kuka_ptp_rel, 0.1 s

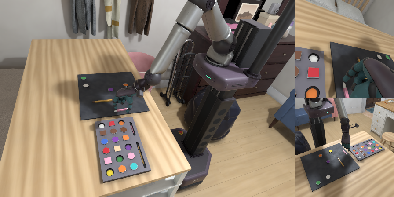R joints -15 54 -2 100 73 -23 -30, 609 70 960, 9 8 -99, 84 -53 4, 30, tips 15 15 125, 15 77 126, 7 43 74, -10 41 64, -21 38 58. Torso joints 852. Base. Camera 787 699 1591, -34 -69 -64, -93 33 14

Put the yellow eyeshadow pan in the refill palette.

PTP_REL {A1 3.34, A2 -0.83, A3 1.05, A4 2.65, A5 -6.68, A6 -0.63, A7 3.30}
GRIP(30.5)
SET_little({little_x -0.4, little_y 0.9, little_z 0.6})
